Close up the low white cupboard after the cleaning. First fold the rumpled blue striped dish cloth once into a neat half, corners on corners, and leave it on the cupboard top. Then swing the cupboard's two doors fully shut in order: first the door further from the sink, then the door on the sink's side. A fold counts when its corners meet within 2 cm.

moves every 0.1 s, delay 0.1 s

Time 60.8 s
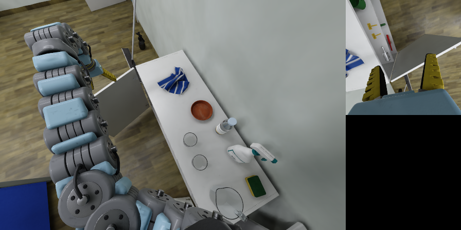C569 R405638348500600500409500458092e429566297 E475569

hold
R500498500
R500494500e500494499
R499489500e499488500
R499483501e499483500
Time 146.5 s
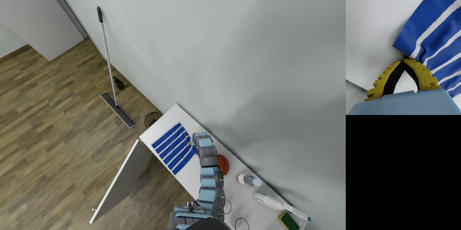C569 R540746286499600500403499475000e546669230 E475569

R502502500500497500500
R507502503500491500500
R512502505500486500500
R515502506500483500500
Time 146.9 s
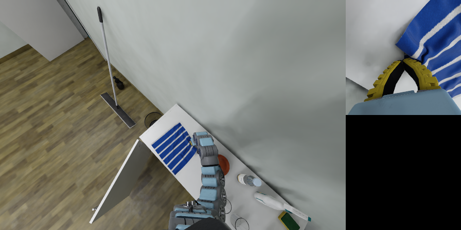C569 R542746287499600500406499466000e547668231 E475569

R516502506500482500500
R519502507500482499500
R521502507500483499500
R519502506500485500500
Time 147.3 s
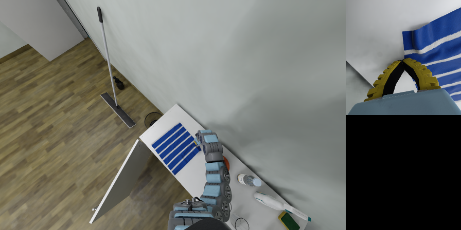C569 R549746290499600499418499442000e553665235 E475569

R514502504501489500500
R507502501501495499500
hold
hold
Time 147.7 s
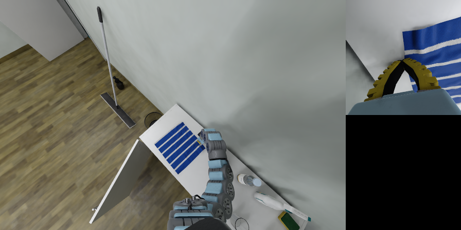C569 R553746292499600500426499432000e556663237 E475569

R501500498
R501493498e500492500
R500485498e500483500
R500481500e499480501
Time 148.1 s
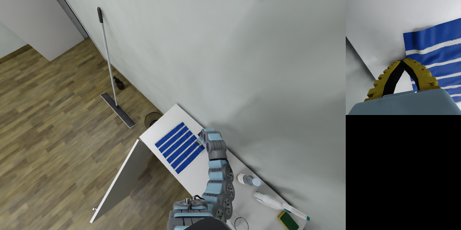C569 R554746291500600500426500432000e556664237 E475569

R500484499e499483501
R500490500
hold
hold
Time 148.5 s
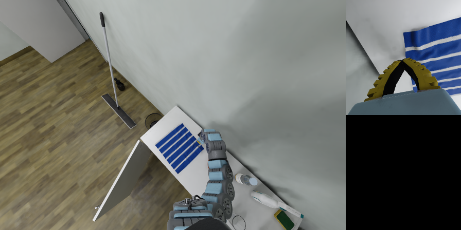C569 R553746291500600500426500432000e556663237 E475569

hold
R500500498500500500511
R502499489500501500500
R504499478500503500524
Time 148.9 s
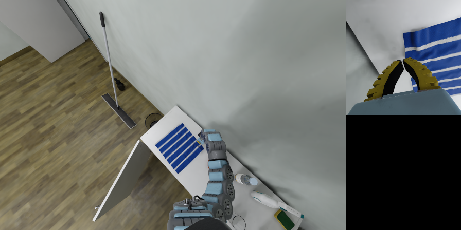C569 R553746291500600500426500432010e556663237 E475569

R504500471500503500500
R504501471500503500506
R504508476499503500500
R502514484
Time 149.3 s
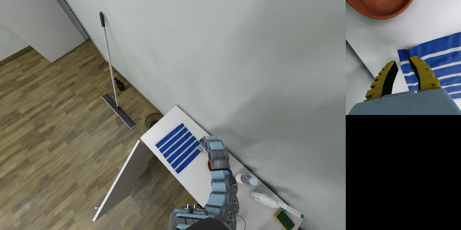C569 R555746280500600500423500436032e558662226 E475569

R501516495
R501516498
R500509501
hold
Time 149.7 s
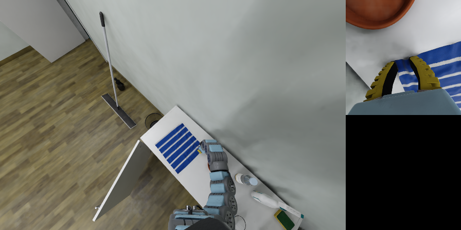C569 R556754275500600499423499437032e557665223 E475569

hold
hold
hold
R500501500
R500502500500501500492
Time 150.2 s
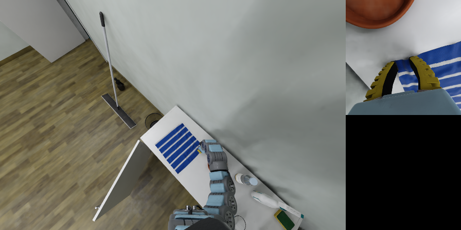C569 R556754276500600499423499437032e557665224 E475569

R500503500
R500504499
R500503499
R500502499500500500492
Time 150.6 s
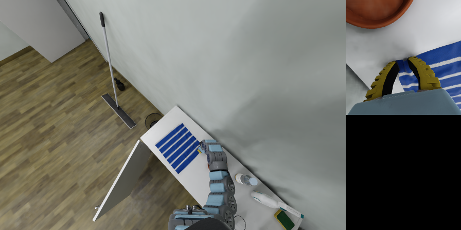C569 R556754276500600499422499437026e556666224 E475569

hold
hold
R500503500
hold
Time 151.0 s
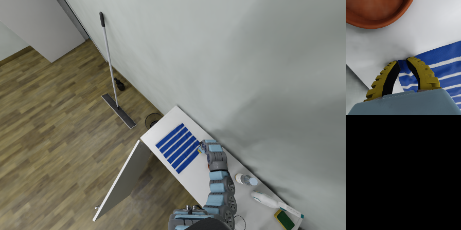C569 R556754276500600499422499437020e556666224 E475569

hold
R500502499501500500492
hold
R500503499
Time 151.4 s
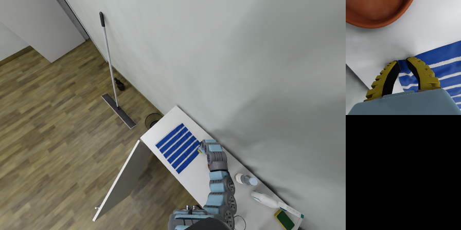C569 R556754276500600500422499437017e556666223 E475569

hold
hold
hold
R500499500
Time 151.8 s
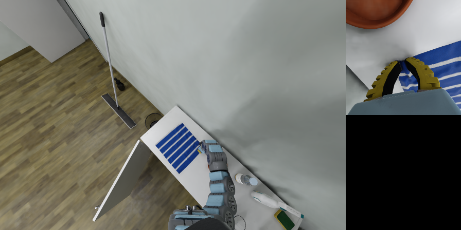C569 R556754275499600500422499437014e556666223 E475569

R501498500500500500492
R501499500500500500493
R500499500500500500493
hold
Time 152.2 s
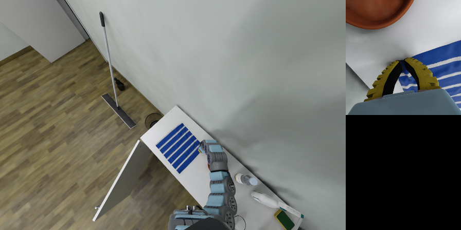C569 R556754275500600500422499437007e557666223 E475569

hold
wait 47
R500499500500500500506
R500498500500500500525
R501498499
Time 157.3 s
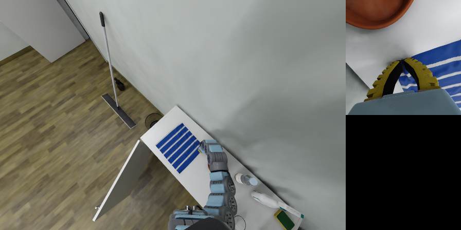C569 R556753275500600500422499437005e557665223 E475569

R501497499500500500514
R500497499
R500498499
hold
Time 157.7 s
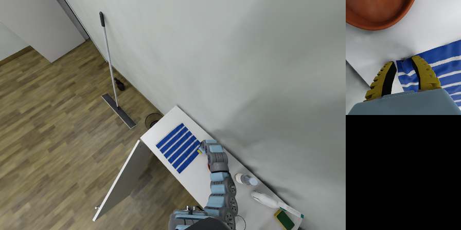C569 R556752275500600500422500437041e557665223 E475569

hold
hold
R499502500500500500491
R499503500500500500485
R499504500
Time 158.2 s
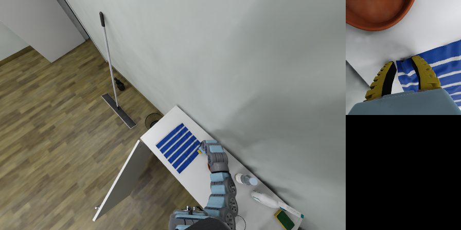C569 R556752275499600500422499437039e557665222 E475569

R499503500
hold
R499501500
hold
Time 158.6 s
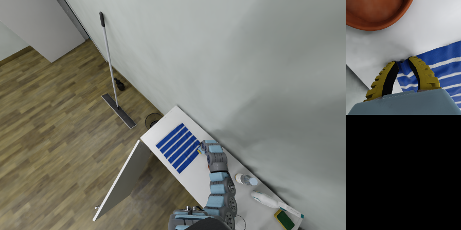C569 R556754275500600500422499437027e557665223 E475569

hold
hold
R500500499500500500490
R500500499500500500490
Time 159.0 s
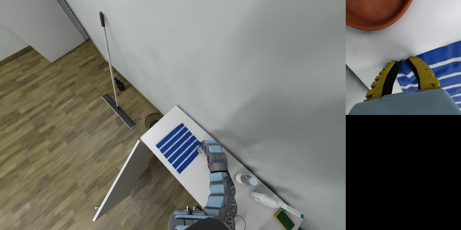C569 R555754275500600500422500437027e556666222 E475569

R500500500500500500490
R500500501500500500490
R500500500500500500491
R500500500500500500494
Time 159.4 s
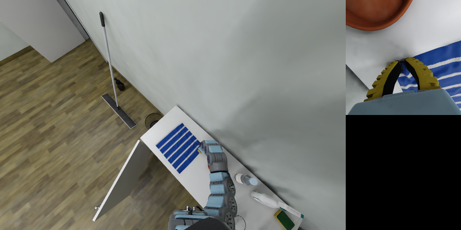C569 R555754275500600500422500437010e556665222 E475569

R500500500500500500495
hold
hold
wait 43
R496488499
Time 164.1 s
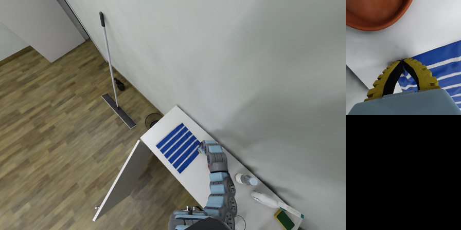C569 R555754275500600500422500437002e556665222 E475569

R491474499
R487468497
R482467495
R474469490499499500500
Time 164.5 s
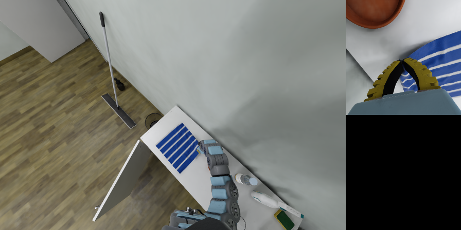C569 R551742274500600501422501437002e557661220 E475569

R468474487
R463481483
R461487481499499501500
R461495479
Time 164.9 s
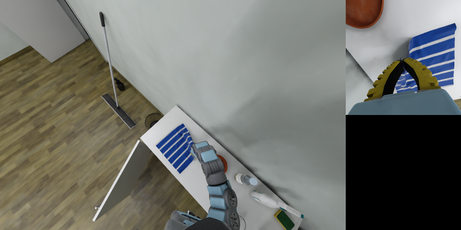C569 R538732269501600500423501436002e552656214 E475569

R462503475
R465509472499499501500
R470513473
R477517472
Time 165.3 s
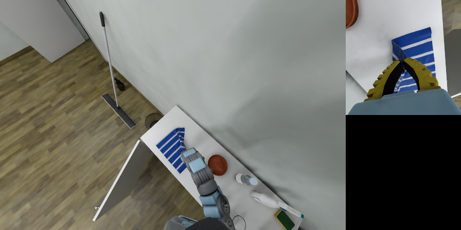C569 R520733257501600500424501435002e544658207 E475569

R483518473
R488518475
R491518477
R494516480
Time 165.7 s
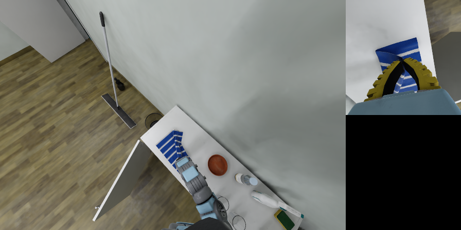C569 R514740247501600500424500435002e541661199 E475569

R496514482
R498512486
R500511487
R501507491500499500500
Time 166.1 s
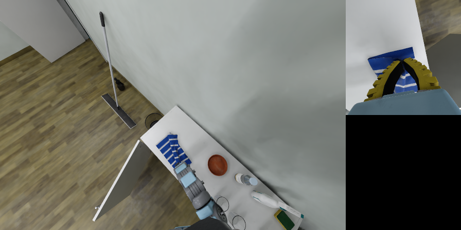C569 R512747238500600500424500435002e542663194 E475569

hold
hold
hold
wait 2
R505504498
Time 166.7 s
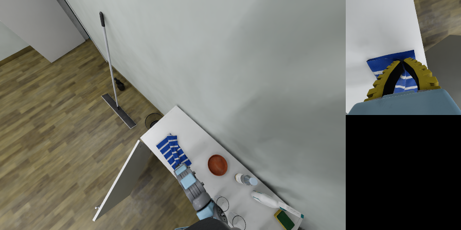C569 R512748237500600500425500434002e542664192 E475569

R510509495500500500504
R511509495
R508507496500500500515
R505504497
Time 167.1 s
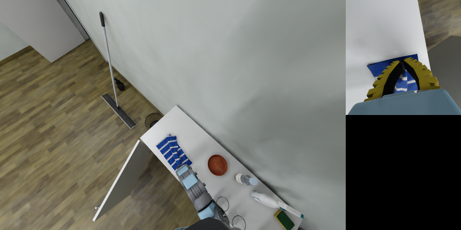C569 R515751235500600500425500434004e544664191 E475569

hold
hold
hold
R497498497
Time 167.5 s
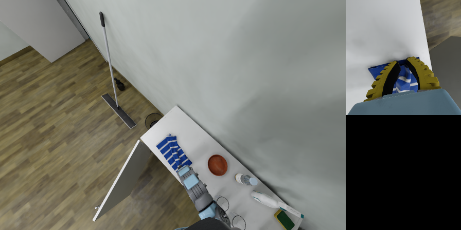C569 R517752234500600500425500434019e545664191 E475569

R493496494
R490492493500500500503
R489487494
R489482498
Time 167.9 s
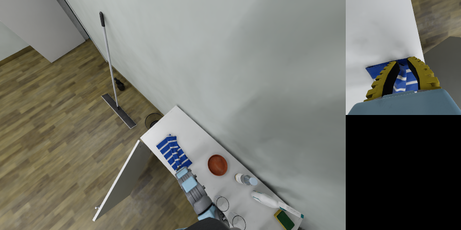C569 R513749232501600500425500434023e543663189 E475569

R492482501
R496488503
R498496501
hold
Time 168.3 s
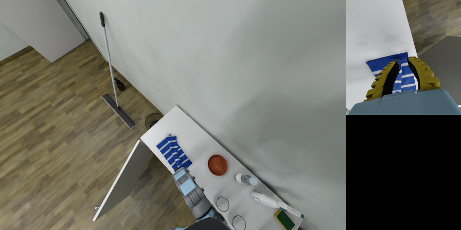C569 R510743232501600500425500434024e541659187 E475569

hold
R501498513500503500500
R502495526500506500500
R502494539500509500500
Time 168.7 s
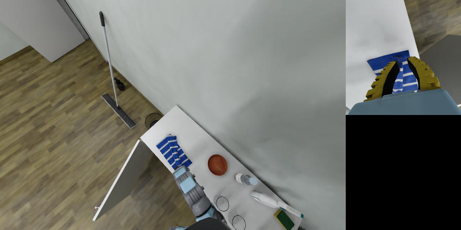C569 R511743236500600500423500437024e541660189 E475569

R501495544500511500500
R498496549500512500500e492515540
R495498548500514500503e490515542
R493500548501515499500e487514542
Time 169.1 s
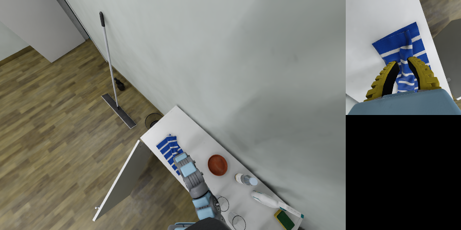C569 R511741255500600500413500451024e537666203 E475569

R492502546500515499505
R491502547500514500500
R491502548501514500500
R492503546501515499500
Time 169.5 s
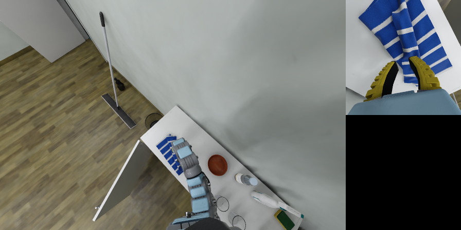C569 R507742276500600499404499472031e531672222 E475569

R492502546501514499503
R493502539501512500500
R495500531501510500500
R498500516
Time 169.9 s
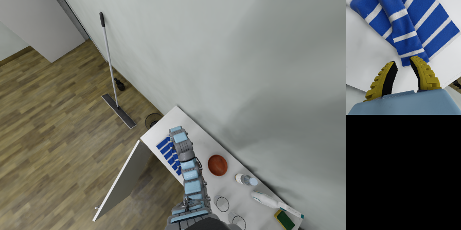C569 R503744294500600499400500492035e523674240 E475569

R500499506
hold
hold
R499507502500501503497
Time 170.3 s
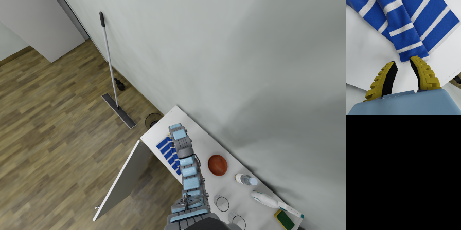C569 R503743297500600500400500494035e521674244 E475569

R498513505500501506500
R498515505500500507500
R498516504500500506500
R499515503
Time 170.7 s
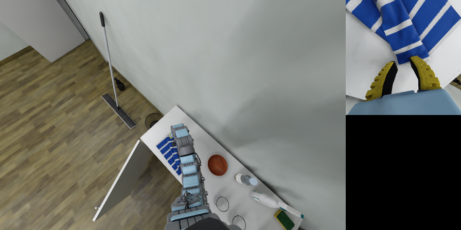C569 R502749299492600499400492495035e521676245 E475569

R500513501501500501500
R500508500
hold
hold
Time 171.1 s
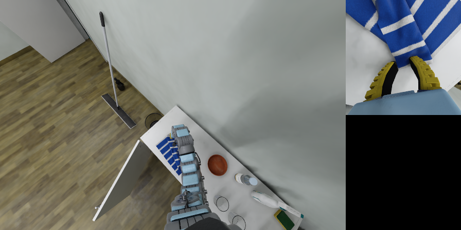C569 R502754299491600499401491495033e521677246 E475569

hold
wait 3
R499501501500500501491
hold
hold
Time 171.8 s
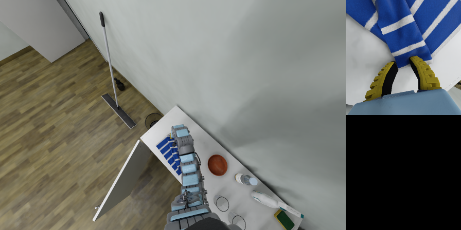C569 R502754299491600499401491495032e521677246 E475569

hold
R497501501500500501491
hold
R498501501
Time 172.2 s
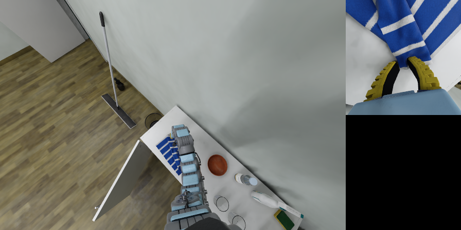C569 R502754299490600499401490495021e521677246 E475569

hold
R499501500
hold
R499502500
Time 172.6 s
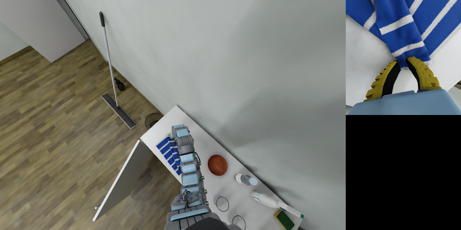C569 R502754300490600499401490495019e521677246 E475569

hold
hold
R499501500
R499501500500499500492
